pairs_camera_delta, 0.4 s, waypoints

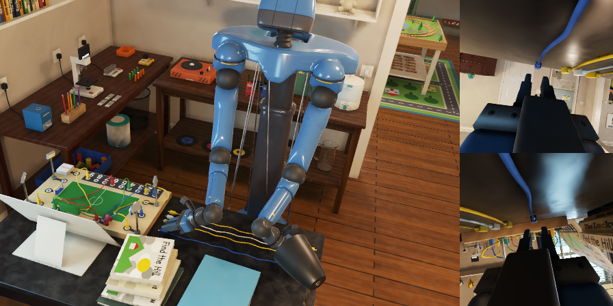R -258 300 1811, -86 28 42, -23 52 -82, 22. L 291 423 1700, 77 63 12, 29 -51 81, 22. Base. Camera 1306, 8 -83 -55

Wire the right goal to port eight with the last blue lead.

R: position x=-11 y=+21 z=+17 rotation rx=-0.1 ry=+1.3 rz=+0.8 grip=+1 | L: position x=+7 y=+26 z=+12 rotation rx=+0.0 ry=+0.0 rz=+0.1 | base forward=+0 left=+0 turn_left=+0.0
